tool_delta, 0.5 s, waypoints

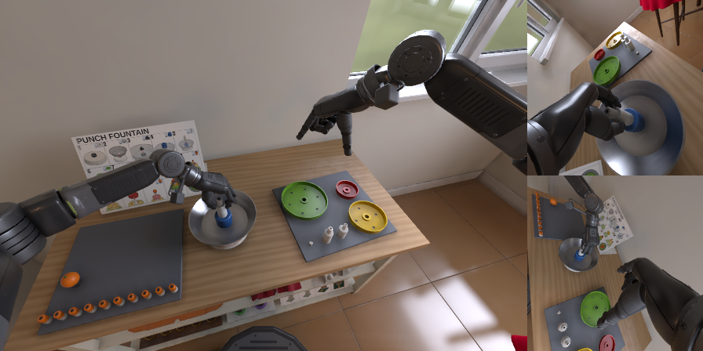R 138 306 399, 0 100 0, -87 0 50, 72, tips 15 -12 123, 15 106 124, 6 43 74, -10 39 67, -21 39 60. L -139 560 406, 0 100 0, -97 0 -26, 26, tips 16 -26 124, 24 -67 125, 6 -67 125, -10 -42 56, -22 -42 51. Base. Head 0 46. Camera 1459, 0 72 69, 100 0 0

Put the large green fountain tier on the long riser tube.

R500500500500500500501t500501501i500500500m500500500r500501499l500500500 L500500500500500500512t499506500i500493500m500494500r500501506l500502505 B500500500
